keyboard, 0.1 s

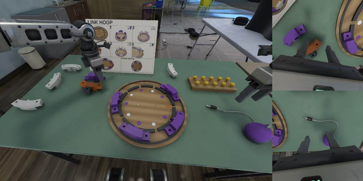R 400 285 229, 1 100 0, 99 -1 12, 54. L -188 333 406, 0 100 -1, 58 -1 -82, 57. Base. Head 2 47. Camera 417, 0 73 68, 100 0 0

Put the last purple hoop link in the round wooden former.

L> a15 w18 e8
